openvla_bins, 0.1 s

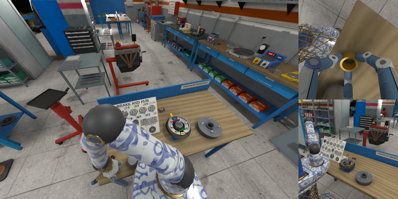R -219 459 637, 0 70 72, -27 -69 67, 32, tips 0 -22 147, 21 13 146, -21 12 146. Base. Head -15 46. Camera 1616, 0 -70 -72

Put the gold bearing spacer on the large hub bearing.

128 128 128 128 128 128 28 128 128 128 129 128 129 128 128 128 128 128 128 128 128
